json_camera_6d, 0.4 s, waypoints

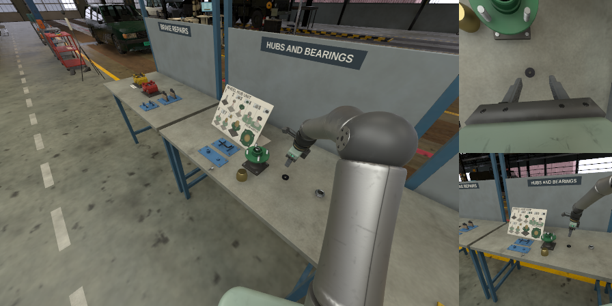R 293 34 817, -2 54 84, 68 -61 41, 56. Camera 698, 0 -75 -66
{"arm": {"position": [0.293, 0.034, 0.817], "rotation": [-0.735, -0.581, 0.351, 0.678, -0.612, 0.407], "gripper": 0.056}}

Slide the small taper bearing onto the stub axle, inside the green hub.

{"arm": {"position": [0.379, 0.104, 0.787], "rotation": [-0.350, -0.868, 0.351, 0.936, -0.313, 0.160], "gripper": 0.056}}
